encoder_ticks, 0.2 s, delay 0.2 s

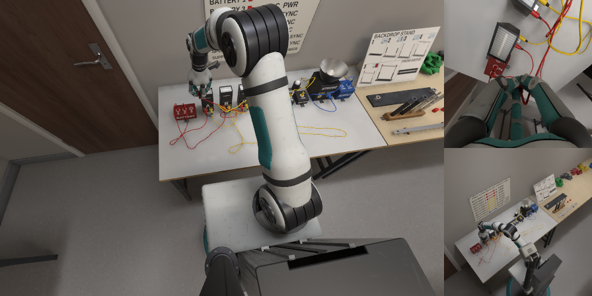R joints -15 40 87 5 52 -143, 644 175 983, 0 7 -100, -91 42 3, 7, tips 0 -4 145, 8 1 147, 10 11 144, -12 10 143, -9 0 147. Torso joints 734. Base. Camera 5 177 1659, 44 -7 -90, -17 -99 0
1878,2500,3040,2108,2639,420,7,0,-4,145,8,1,147,10,11,144,-12,10,143,-9,0,147,734,0,0,2048

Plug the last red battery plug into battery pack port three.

1868,2573,2893,2100,2700,357,28,0,24,121,-35,11,105,-13,-18,113,12,-17,114,31,10,106,734,0,0,2048
